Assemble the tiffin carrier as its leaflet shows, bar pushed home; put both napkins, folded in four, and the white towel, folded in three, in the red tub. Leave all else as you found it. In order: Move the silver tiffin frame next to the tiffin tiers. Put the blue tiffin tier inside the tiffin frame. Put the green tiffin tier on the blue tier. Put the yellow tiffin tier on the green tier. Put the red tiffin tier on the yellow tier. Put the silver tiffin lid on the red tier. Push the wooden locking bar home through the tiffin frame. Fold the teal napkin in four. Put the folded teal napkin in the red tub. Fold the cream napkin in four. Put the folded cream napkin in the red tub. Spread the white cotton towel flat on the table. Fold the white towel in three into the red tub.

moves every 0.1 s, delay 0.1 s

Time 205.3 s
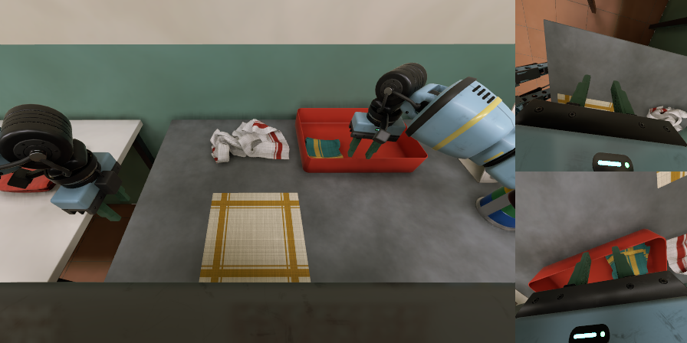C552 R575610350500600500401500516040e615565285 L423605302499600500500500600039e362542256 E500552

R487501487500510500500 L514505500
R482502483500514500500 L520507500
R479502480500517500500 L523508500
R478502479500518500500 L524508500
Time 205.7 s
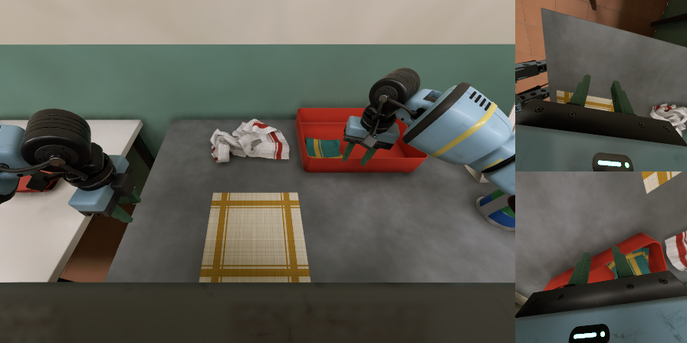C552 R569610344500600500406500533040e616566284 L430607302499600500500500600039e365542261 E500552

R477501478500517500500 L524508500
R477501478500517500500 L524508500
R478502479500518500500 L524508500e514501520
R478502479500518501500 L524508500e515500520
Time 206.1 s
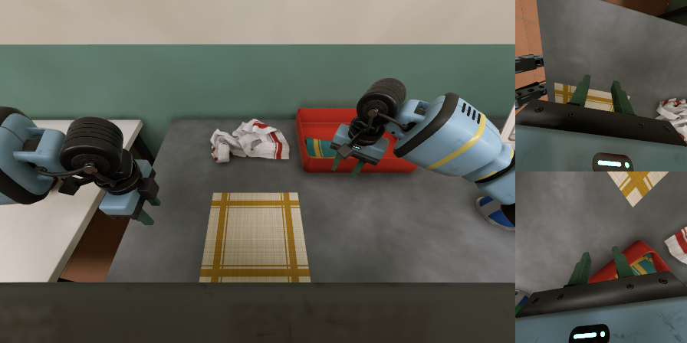C552 R558611334500600501420500559040e615570283 L441611302499600499500501600039e372544272 E500552

R478502479499518501500e497500502 L524507501501499500500
R478502478499518500500e497497504 L525508500
R478501479500518500500 L524509500
R478503479500517500500e494502505 L523510500
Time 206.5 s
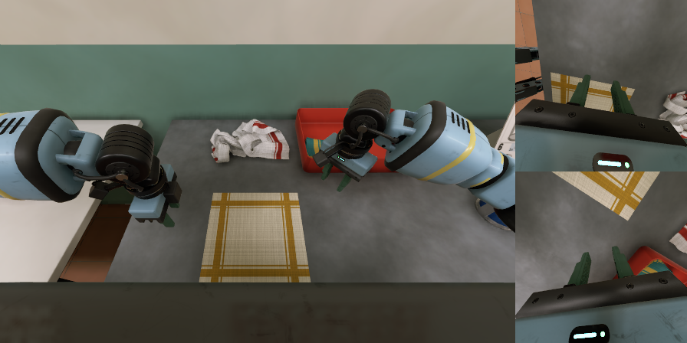C552 R550612326500600500436500576040e614570284 L451614302499600500499500600039e378544279 E500552

R478504480500517500500e494498506 L523510500500500499500
R479507480499518500500e492502505 L522511500
R477513480499518500500 L521514500
R476518479500518500500 L520516500
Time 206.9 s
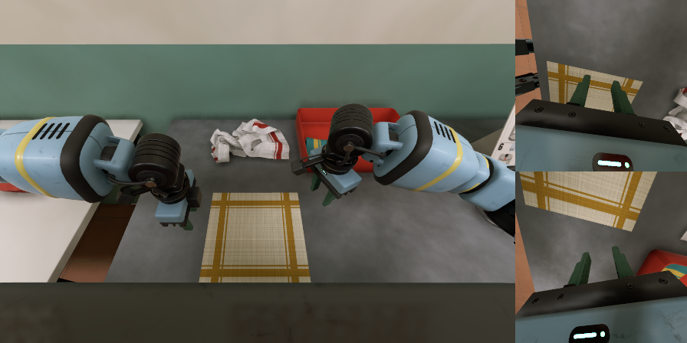C552 R539615316501600500461501592040e609573287 L462620302500600500499500600039e388549288 E500552

R476521480500518501500 L519517500
R476524480500518501500 L518517499
R477525481500517500500 L516518500
R478523482500515500500 L515517500
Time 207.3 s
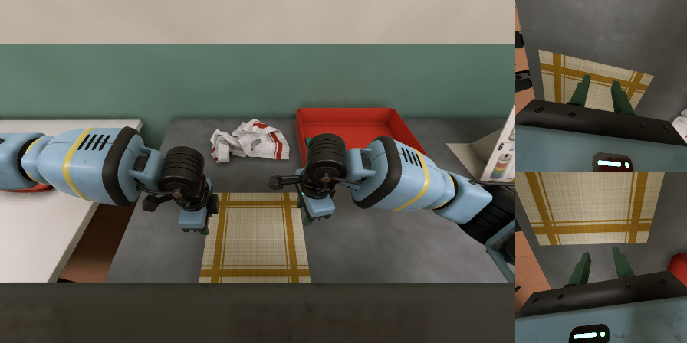C552 R529625307500600500486500599040e602581287 L469627302500600500499500600039e395554292 E500552

R484517487500512500500 L511513500
R490511492500508500500 L507508500
R496505496 L503503500
R499501499
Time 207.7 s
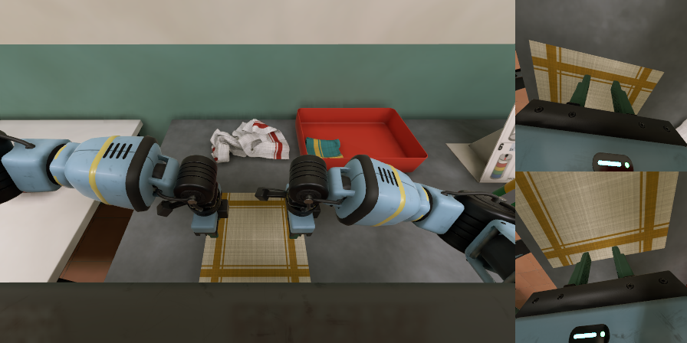C552 R524631303500600500499500600040e598586286 L473631302500600500499500600039e399557294 E500552

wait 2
R500500500
hold
R500502500 L500502500
R500505501 L500505499
R500510501 L500510498
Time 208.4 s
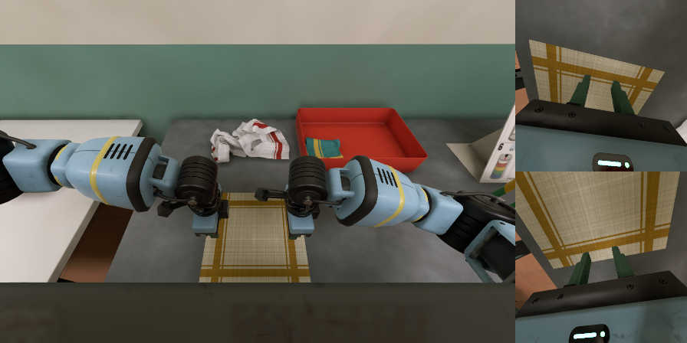C552 R524631303500600500499500600040e598586286 L473632302500600500499500600039e399557294 E500552

R500516501 L501516498e504506501
R500518501 L501518497
R500516501 L501516498
R499512501 L500512499
